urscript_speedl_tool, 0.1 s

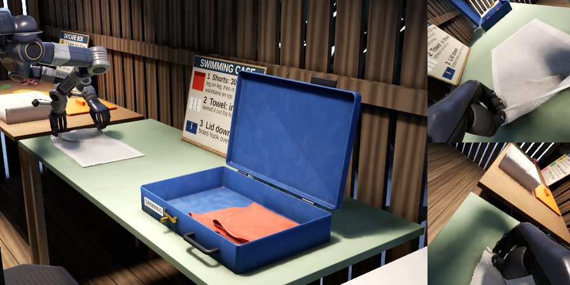R -734 666 2442, 1 100 -3, -43 3 90, 0, tips 16 43 122, 20 60 126, 3 57 125, -13 53 122, -28 54 109. L -561 666 2564, 7 100 -6, -70 9 71, 0, tips 18 -46 121, 22 -59 126, 4 -56 124, -13 -53 122, -28 -55 109. Base. Camera 716, 0 28 96, 100 1 0

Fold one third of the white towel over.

speedl(in_tool([-0.011, -0.062, -0.082, -0.20, 0.04, -0.03]), a=5) # right
rq_move(255) # right
set_thumb([0.003, 0.012, -0.001]) # right
set_index([0.000, 0.000, 0.000]) # right
set_middle([0.000, 0.000, 0.000]) # right
set_ring([0.000, 0.000, 0.000]) # right
set_little([0.009, -0.007, 0.000]) # right
speedl(in_tool([0.009, -0.077, -0.084, -0.27, -0.02, 0.09]), a=5) # left
rq_move(255) # left
set_thumb([0.000, 0.000, 0.000]) # left
set_index([0.000, 0.000, 0.000]) # left
set_middle([0.000, 0.000, 0.000]) # left
set_ring([0.000, 0.009, 0.000]) # left
set_little([0.000, 0.000, 0.000]) # left
set_base([0.000, 0.000, 0.00])
